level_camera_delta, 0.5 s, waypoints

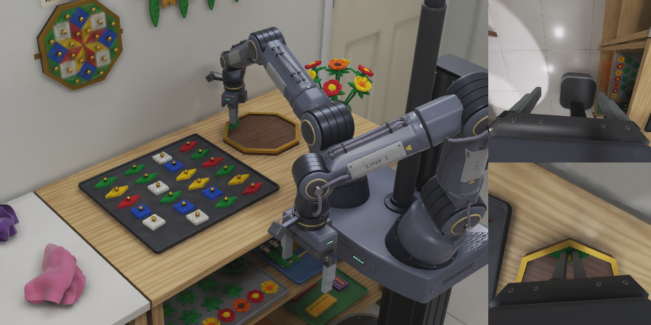R -33 1152 2020, 0 100 0, 33 0 94, 11. L 127 909 993, 0 100 0, -59 0 81, 110. Base. Camera 1189, 0 55 83, 100 0 0

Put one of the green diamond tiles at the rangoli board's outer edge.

R500502500500500500520 L500500500500500500500
